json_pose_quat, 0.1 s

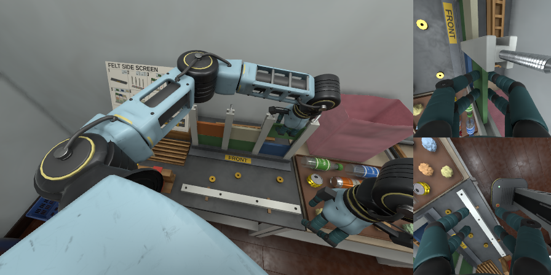R 346 -126 238, 0 0 -100, -100 0 0, 42, tips 18 -29 131, 19 29 131, -19 29 131, -19 -29 131. L 589 69 240, 30 18 -94, 82 45 35, 5, tips 19 11 131, 19 -10 129, -19 -10 129, -19 12 130. Base. Head 41 52. Camera 111 48 663, 46 40 -79, 65 -76 0
{"right": {"position": [0.346, -0.126, 0.238], "rotation": [0.001, 0.709, -0.706, 0.001], "gripper": 0.042, "thumb": [0.018, -0.029, 0.131], "index": [0.019, 0.029, 0.131], "middle": [-0.019, 0.029, 0.131], "ring": [-0.019, -0.029, 0.131]}, "left": {"position": [0.589, 0.069, 0.240], "rotation": [0.086, 0.502, 0.847, 0.155], "gripper": 0.005, "thumb": [0.019, 0.011, 0.131], "index": [0.019, -0.010, 0.129], "middle": [-0.019, -0.010, 0.129], "ring": [-0.019, 0.012, 0.130]}, "base": [0.000, 0.000, 0.000], "head": [0.707, 0.913]}

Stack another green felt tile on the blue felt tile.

{"right": {"rotation": [0.001, 0.709, -0.706, 0.002], "ring": [-0.019, -0.030, 0.131]}, "left": {"position": [0.588, 0.069, 0.201], "rotation": [0.094, 0.501, 0.844, 0.167], "gripper": 0.000, "thumb": [0.019, 0.003, 0.128], "index": [0.019, -0.002, 0.126], "middle": [-0.019, -0.001, 0.126], "ring": [-0.019, 0.001, 0.125]}}
